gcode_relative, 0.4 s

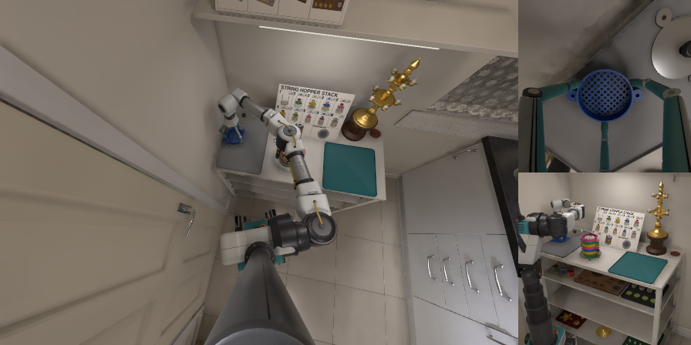R 670 47 30, 0 0 -100, 0 -100 0, 104, tips 0 -58 199, 51 30 200, -51 30 200. Base. Camera 53 -13 1015, 33 -5 -94, -17 -99 0

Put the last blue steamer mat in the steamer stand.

G91 G1 X-24.8 Y-35.3 Z66.1 A0.0 B0.0 C-5.6 S89.4
